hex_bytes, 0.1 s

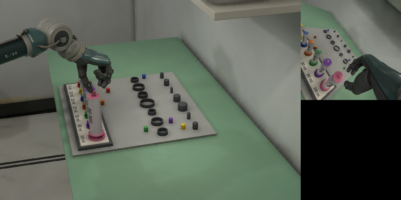R -164 605 1264, 7 100 6, 75 -9 65, 23, tips 15 27 125, 24 66 126, 6 66 125, -10 40 66, -21 39 60. Camera 805, -1 46 89, 100 2 0

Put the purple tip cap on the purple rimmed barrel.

7A88D58AB819802802C19800800800800800800800800800800800800800800800
